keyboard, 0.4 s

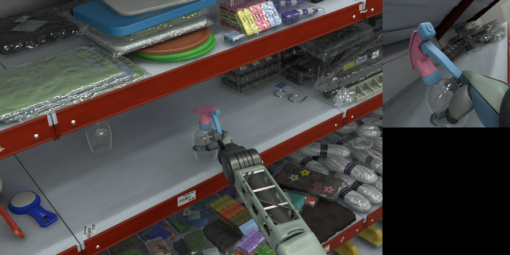R -13 783 1162, -78 33 53, 56 -1 83, 60, tips 14 4 105, 18 77 105, 3 77 105, -11 75 102, -23 73 92. Camera 833, -3 53 84, 100 6 0

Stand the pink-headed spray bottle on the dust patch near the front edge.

> d3 r19 s3 x16 thumb -1 -1 1
